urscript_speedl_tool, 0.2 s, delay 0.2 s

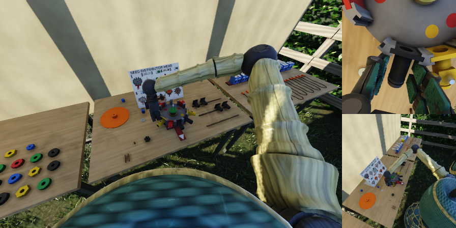R -110 589 512, 0 100 0, 37 0 -93, 40. Base. Head -4 48. Camera 1492, 0 74 67, 100 0 0

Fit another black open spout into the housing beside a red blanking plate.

speedl(in_tool([0.014, -0.005, -0.121, 0.00, 0.01, -0.04]), a=5)
rq_move(163)
set_base([0.000, 0.000, 0.00])
set_head([0.00, 0.00])
